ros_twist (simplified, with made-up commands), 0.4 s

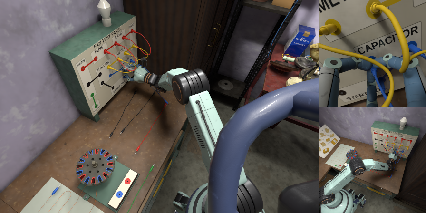R 666 -406 194, 100 -6 -6, -8 -63 -77, 6, tips 0 -11 130, 10 3 133, -11 3 133. Base. Camera 140 236 852, 26 -58 -77, -88 -46 5

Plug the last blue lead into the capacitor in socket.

twist: {linear: {x: -0.002, y: 0.005, z: -0.003}, angular: {x: 0.00, y: 0.00, z: 0.00}}
gripper: {position: 0.000}
thumb: {thumb_x: 0.000, thumb_y: 0.000, thumb_z: 0.000}
index: {index_x: 0.000, index_y: 0.000, index_z: 0.000}
middle: {middle_x: 0.000, middle_y: 0.000, middle_z: 0.000}
cmd_vel: {linear: {x: 0.000, y: 0.000}, angular: {z: 0.000}}
